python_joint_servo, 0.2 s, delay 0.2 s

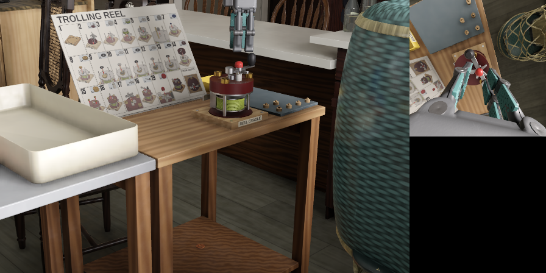R joints 170 8 20 120 -14 -53 158, 564 -102 205, 1 0 -100, -76 66 -1, 34. Torso joints 439. Camera -363 1101 473, 62 -71 -33, -75 -66 1
arm.servo_j([2.968, 0.134, 0.357, 2.095, -0.241, -0.932, 2.763])
arm.gripper.move(0.034)
torso.move(0.439)

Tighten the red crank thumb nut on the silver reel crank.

arm.servo_j([2.930, 0.296, 0.408, 2.105, -0.426, -0.989, 2.396])
